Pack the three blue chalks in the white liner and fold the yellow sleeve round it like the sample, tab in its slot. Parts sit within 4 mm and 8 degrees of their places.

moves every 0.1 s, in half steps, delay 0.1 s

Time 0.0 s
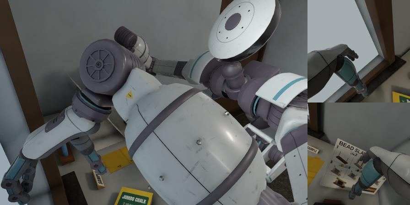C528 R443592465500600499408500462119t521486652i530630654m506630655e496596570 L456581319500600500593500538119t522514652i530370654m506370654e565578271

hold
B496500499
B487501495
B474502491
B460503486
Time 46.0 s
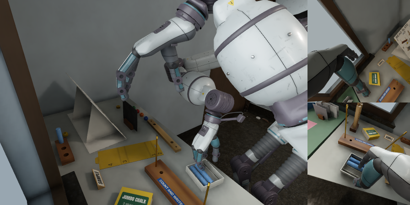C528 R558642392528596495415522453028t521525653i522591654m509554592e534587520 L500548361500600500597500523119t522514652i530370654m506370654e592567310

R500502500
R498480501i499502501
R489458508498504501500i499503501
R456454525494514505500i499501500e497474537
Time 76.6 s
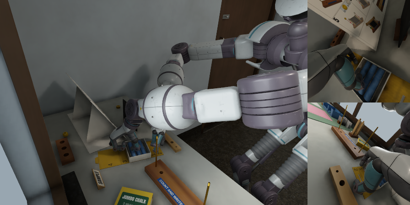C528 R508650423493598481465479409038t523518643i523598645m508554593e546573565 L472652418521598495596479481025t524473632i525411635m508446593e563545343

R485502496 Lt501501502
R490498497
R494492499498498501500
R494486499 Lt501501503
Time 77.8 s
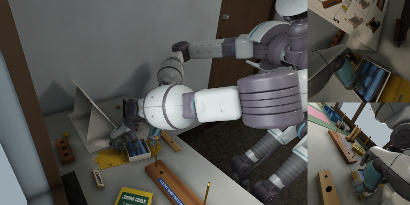C528 R503639421481595476472471408039t523517643i523598645m508554593e547570567 L472652418521598495596479481025t524473633i525411635m508446593e563545344

R492488496494492522500
R511484505499486526500
R529484513507480530500
R538502522516472533500t501500500 L503514500501500502500
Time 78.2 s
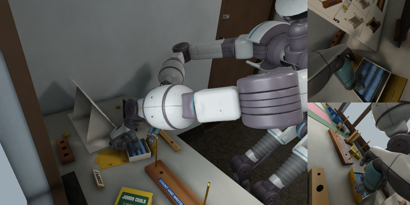C528 R501636420467590471484465408037t520519643i522598645m508554593e549572569 L472652418521598495596478481026t524474633i525411635m508446593e563545344

R536528526526466533500t502499501
R534544530531462532500
R530544530531462532500t502499501
R527540530528466529500
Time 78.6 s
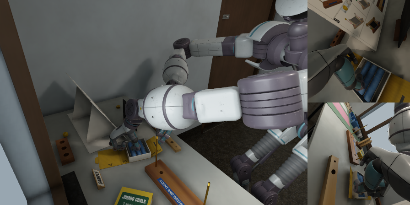C528 R509639426452584476513479403038t521518643i522598645m508554593e549565572 L472652418521598496596479481026t524474633i525411635m508446593e563546343

R523534525524472522500t501500500 Lt501500502
R513522515515484511500
hold
R499502498502500499500 Lt501499502
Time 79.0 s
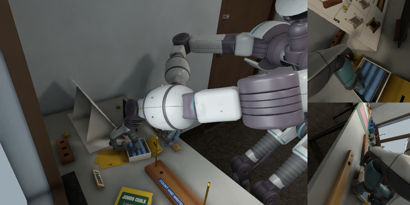C528 R513645431442579478534498406038t523518644i522598645m508554593e548559571 L472652418521598495596479481026t524474633i525411635m508446593e563546343

hold
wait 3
R497502500
R496504501
Lt501499501
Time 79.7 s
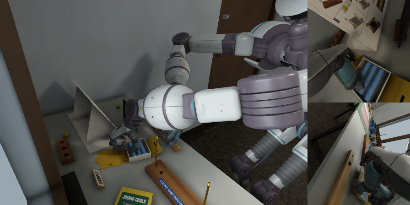C528 R513645431442579479534499406038t523518643i522598645m508554593e547558571 L472652418521598496596479481025t524473633i525411635m508446593e563545343

R497502500
hold
hold
R492518499 L500514500
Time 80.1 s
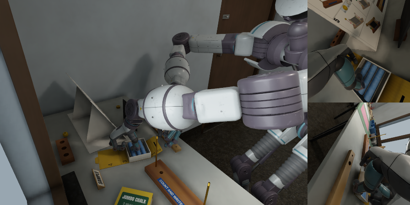C528 R513646431442579479534499406038t523518643i522598645m508554593e547558571 L472652418521598496596479481025t524473633i525411635m508446593e563546343

R485532496
R475530493
R466512490 Lt502500502
R460490489e481468477
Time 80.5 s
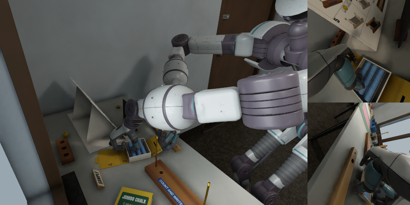C528 R509650430442579478534499406038t523518643i522598645m508554593e546560569 L472652418521598496596479481025t524473633i525411635m508446593e563546343

R459472485 L503514500
R457464485
R458468486
R456474487 Lt501500503
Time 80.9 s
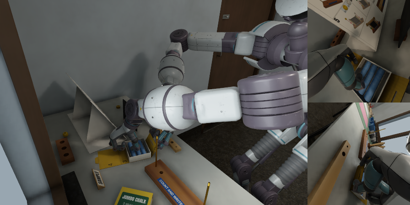C528 R501644427442579478534499406038t523518643i523598645m508554593e542553564 L472652418521598496596479481025t524473633i525411635m508446593e563546343

R456484487
R459498488
R466510488
R480516493t497500500
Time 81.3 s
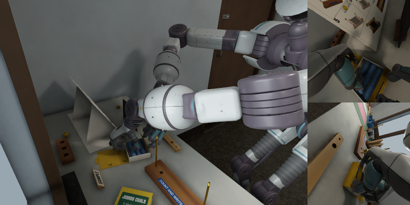C528 R494642425443579479533499406039t525517644i523598645m508554593e539545558 L472652418521598496596479481024t524472633i525411635m508446593e563546343

R493520498
Rt498500500 Lt501502502
R498510501
hold
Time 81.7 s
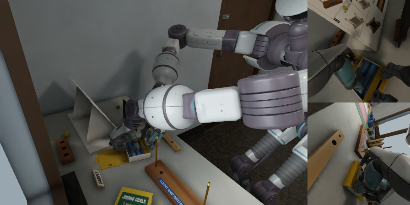C528 R492644424442579479533499406038t521518643i522598645m508554593e537545556 L472652418521598495596479481024t524472633i525411635m508446593e563546343

Rt501499500
hold
Rt502499500 Lt501502503
L500510500
R500508500 L497492500t501503503
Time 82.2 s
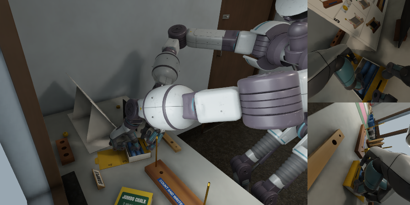C528 R492644424442579479534499406038t521518643i522598645m508554593e537545556 L472652418521598496596479481024t524473633i525411635m508446593e563546343

R503508500t503499501 L489472495500500503500
R504512502 L460468482500498507500t501501500e500490500
R507512502 L429478467501496509500t500499498e495504511
R505514504t505499501 L409494457503494510500t499498498e491520519
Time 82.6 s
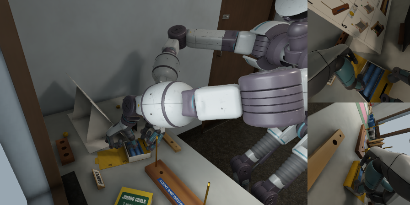C528 R492644424442579479534499406038t520518643i522598645m508554593e538546556 L467647415518598496597482482027t525475635i525411635m508446593e563544343

L405502455502494513500t499499498e489526523
Rt506499500 L412510458503496515500e488528524
L424518464502496516500
Rt507498500 L450534475501498514500
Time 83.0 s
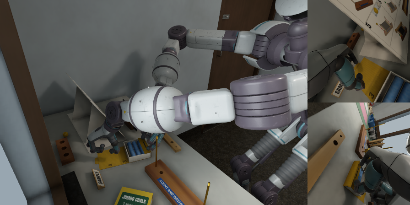C528 R493644424442579479534500406038t520518643i522598645m508554593e538547557 L448647407510599498598490485025t524474633i525411635m508446593e561549348

L471538487502498513500
Rt508498501 L489528495501500509500
L496512498
Rt509499501
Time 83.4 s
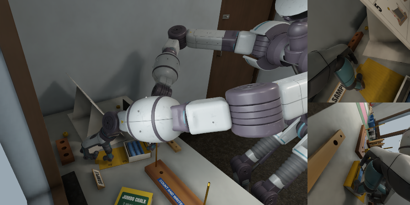C528 R493644424442579479534500406038t520518643i522598645m508554593e538546557 L443653404503600499599497485025t524474633i525411635m508446593e561555350

hold
R501514502
Rt509498501
hold
Rt509498501
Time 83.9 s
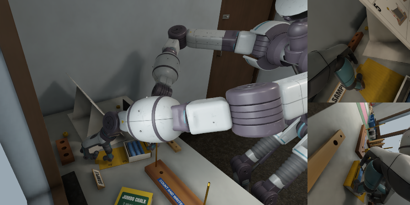C528 R493644424442579479534500406038t521518643i522598645m508554593e538546556 L443653404503600499599497485025t524474633i525411635m508446593e561555349

Rt509498501
hold
L497504500
L494504499
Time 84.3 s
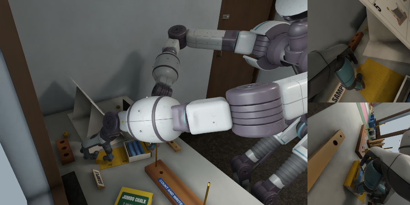C528 R493644424442579479534500406038t522518643i522598645m508554593e538546556 L443653404503600499599497485025t524474633i525411635m508446593e561555349

hold
hold
hold
Rt509498501 L499510498500498500500
L498516497500496500500
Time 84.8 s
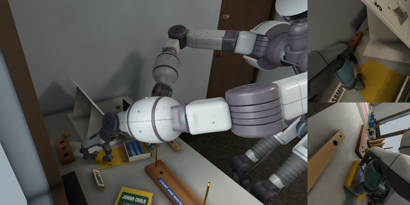C528 R493644424442579479534501406038t522518643i522598645m508554593e538546556 L442653404503600499599497485025t524474633i525411635m508446593e561555350

L499520498
L497516500
hold
L500506500
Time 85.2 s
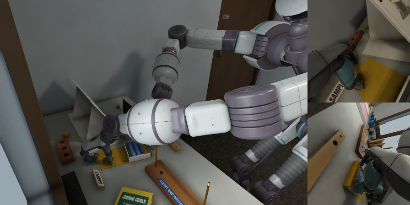C528 R493644424442579480534501406038t522518643i522598645m508554593e538546556 L442656404502600499599497487025t524474633i525411635m508446593e560557350

Rt509498500
hold
hold
Rt508498501
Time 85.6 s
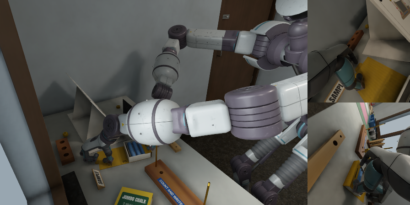C528 R493644424442579480534501406038t523518643i522598645m508554593e538546556 L442656404502600499599498487025t524474633i525411635m508446593e561557350

Li499499501
Rt507497501
L504506499499510498500
Rt506497501 L510504500499524498500
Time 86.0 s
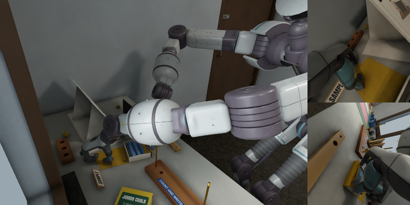C528 R493644424442579480534501406039t523518643i522598645m508554593e538546556 L442656404502600499599498487025t524474633i525410635m508446593e561557350

Rt506498501 L513506501500522500500e507502482
Rt505498501 L514506502e505494486
L510504503
Rt505498501 L507504502i500502500
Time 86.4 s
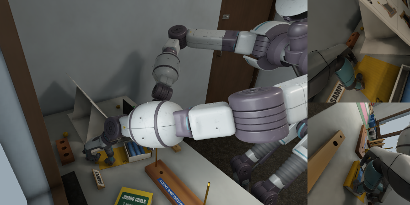C528 R493644424442579480534501406039t523517643i522598645m508554593e538546556 L445656404501600499597499476027t524474633i524407636m508446593e562557347

L504504502501502504500i500504499
Rt504498501 L504502502503502510500
L506500501505502516500i501506499
Rt504498501 L508498501505500516500i500503500
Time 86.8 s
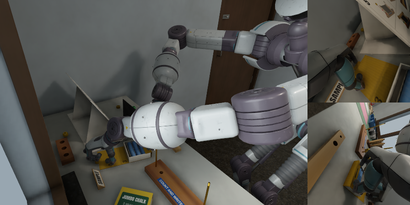C528 R493644424442579480534501406038t522518643i522598645m508554593e538546556 L445656404496600500597504476027t524474633i524407636m508446593e563556345

Rt504499501 L511498505503500515500t500497499i501504499m500500499
L512500506504502512500t500495499i501506498m501501496e514504475
L512502506503502508500t500492498i501509497
L513502508502502503500t500494499m500500496
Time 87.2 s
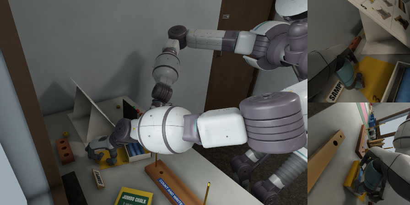C528 R493644424442579480534500406038t521518643i522598645m508554593e538546556 L447655404486599502596514476024t524470632i524406637m509446591e566557339

L513502508502502499500m500500496
L513504508498502494500t500499500m500500496
L513506508496502488500m500500496
L513512508495502484500t500508502i500502500m500500503
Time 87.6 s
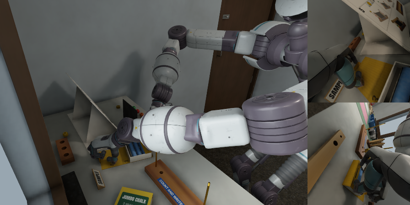C528 R493644424442579480534500406038t521518643i522598645m508554593e538547557 L449654406487599502596513476017t524466631i525411635m509446586e567556338

L505510504496500481500m500499507e481476531
L500508503495500479500i500497501
Rt505498501 L497504502495500484500
hold
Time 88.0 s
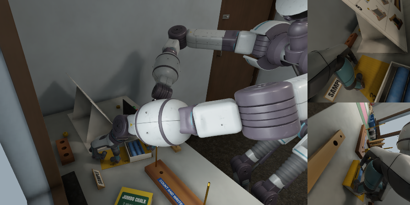C528 R493644424442579479534500406038t521518643i522598645m508554593e538546556 L450656406501600499597499475024t524473633i525411635m509445592e564552343

hold
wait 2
Li499498501
hold
hold
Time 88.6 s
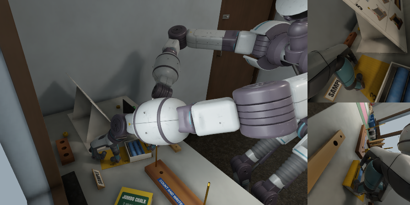C528 R493644424442579479534500406038t521518643i522598645m508554593e538547556 L451655406502600499597498475025t524473633i525410635m509445592e563552345

hold
hold
hold
Li499498502
Rt506498501
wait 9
Rt506497501
L499508498500500500500
L495504496501500509500
L491498494505500516500
L483496490503500510500
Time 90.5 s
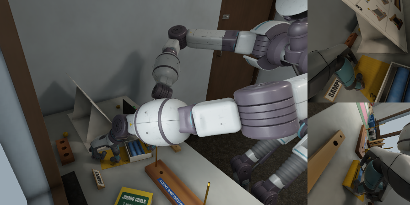C528 R493644424442579479534500406038t521518643i522598645m508554593e538547556 L450655406498600500597502475026t524473633i524409636m509445592e563552344

L476496488499500496500i500500499e491490519
Rt506498501 L473500487496500488500i501501499e479496535
L477506492495500484500e481504539
L486512495497500485500i500501499e485514531
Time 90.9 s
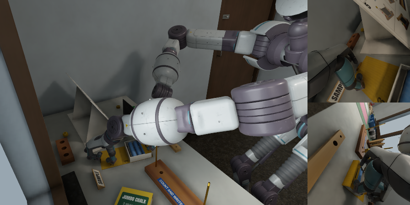C528 R493644424442579479534500406038t521518643i522598645m508554593e538547556 L446655404501600499597499475026t524473633i525409636m509445592e562552346

L492510499499500491500e491510521
L499510498
L500506500499500498500
hold
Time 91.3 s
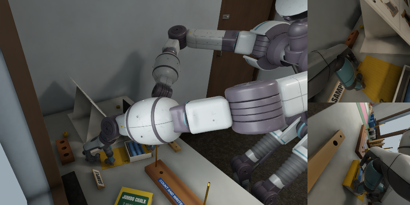C528 R493644424442579479534500406038t522518643i522598645m508554593e538546556 L445656403506600498597494475026t524474633i525410634m509445592e560554350

hold
R500516503 L510506503500494500500i500501501
R500518503t505498501 L519506506500486500500
R500520503 L523506508500482500500
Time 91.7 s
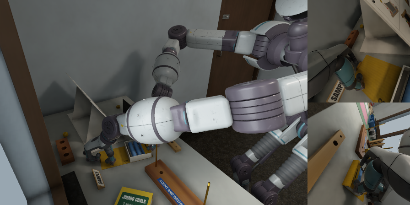C528 R493644424442579479534500406038t521518643i522598645m508554593e538546556 L446656404506600498597493478026t524474633i525410635m509445592e560553350

L520506507500482500500i500500501
R498518501 L515506507
L512506506499496498500e498486501
L508508504
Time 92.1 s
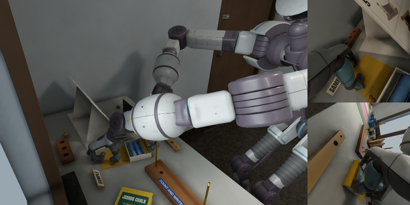C528 R493644424442579480534500406038t521518643i522598645m508554593e538547556 L450656405506600499599494488026t524473633i525410635m509445592e561549349

L505508504
Rt506498501 L502504503499502496500
L501498504500502493500i501504500
Rt507498501 L498490504498500484500
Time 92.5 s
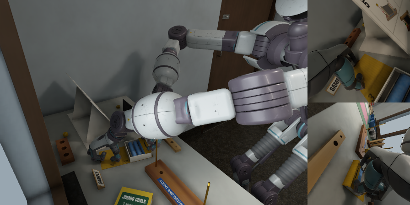C528 R493644424442579480534500406038t521518643i522598645m508554593e538547556 L451655405507600498599493488027t524473633i524407636m509445592e561547349

L497482502497500475500i501506499
L496470505495502469500
L500462507495502466500i501507498
L508452511497502465500e483488552
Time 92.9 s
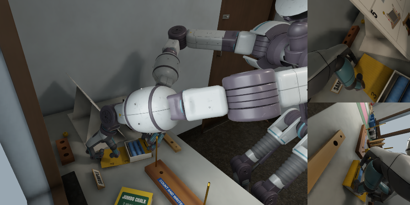C528 R493644424442579480533501406038t521518643i522598645m508554593e538547556 L451650405524597496596476489027t524474633i524407637m509445592e558548354

Rt507497501 L518448514496500468500i502508497e486480545
L529446519497502472500
L537452520498502477500i501507498
L543460518497502482500
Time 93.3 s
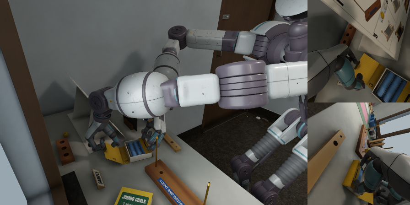C528 R493644424442579480533501406038t521518643i522598645m508554593e538547556 L455638407542590495590457490024t524474633i525413634m509445592e555545362

L539470516498500487500i500501500
L518470507499500498500i500499501
L495480494503500510500i500497501
L473514463504500519500e512492466
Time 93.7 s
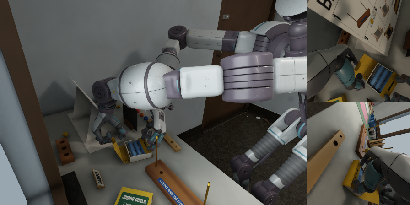C528 R493644424442579480534501406038t521518643i522598645m508554593e538547556 L462631410546588493588453490023t524473633i526415634m509445592e556540360

L460552435504500522500i499497501e513520463
Rt507498501 L458572439503500525500i499497501
L463570460504500526500
L477544482501500519500
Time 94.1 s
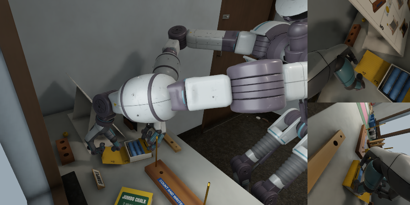C528 R493644424442579480534501406038t521518643i522598645m508554593e538547556 L454641400532595496594468489025t524474633i525411635m509445592e559542353

Rt506498501 L490520493
L496504501500500503500
Rt506498501
hold
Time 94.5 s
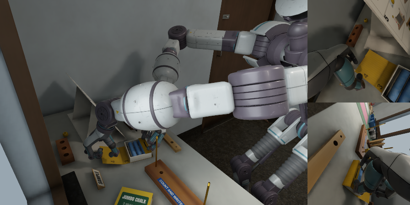C528 R493644424442579480534500406038t521518643i522598645m508554593e538547556 L452644398526597496596474489025t524474633i525411635m509445592e560545350

hold
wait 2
L492530499499500496500t500496500i501504500
Rt506499501 L488552501499500491500t500495500i501505500
L501554504499500488500i501505500
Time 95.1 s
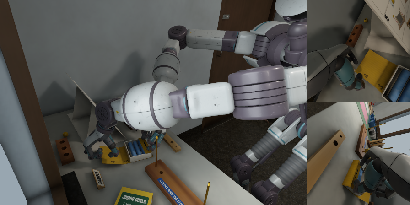C528 R493644424442579480534501406038t521518643i522598645m508554593e538547556 L452646398526596496596474489025t524473633i525411635m509445592e560546351

L514526509499500488500t499497500i500505500e493510518
L524500510499500488500t500498500i500504500
L527482510499500488500t500498500
Rt506498501 L523464511498500484500t500497500
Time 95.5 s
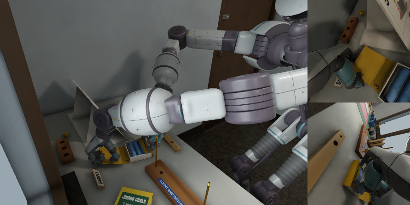C528 R493644424442579480533501406038t521518643i522598645m508554593e538547556 L455652400534594495593465489016t524468634i526418635m509445592e558550355

L522448513498500477500t500500499
L536440518497500475500t500500499i501504498e493462515
L549440523497500475500t500498498i501507497m500500497
L563454528496500474500t500496498i501509496m500500496
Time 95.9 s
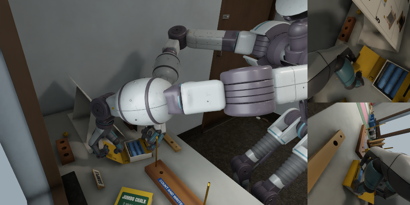C528 R493644424442579480533501406038t521518643i522598645m508554593e538547556 L461642402546588494588453490015t524466633i525417636m509445592e557545357

L571474530497500472500i501506498
L571500533499500478500t500500502i500497502m500500504e504484492
L565518532499500486500t500501502i499494502e505488489
L550530531i499493502
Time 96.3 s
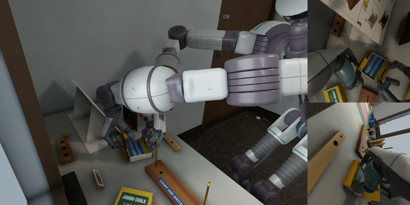C528 R493644424442579480534500406038t521518643i522598645m508554593e538547556 L475635408559580492580440491009t524463632i527424634m509446589e558539355

R500516503 L528534529i499496501
R502506503 L503536525501500502500
R508494504 L483532517501500509500
R519488509t506498501 L471526511502500516500
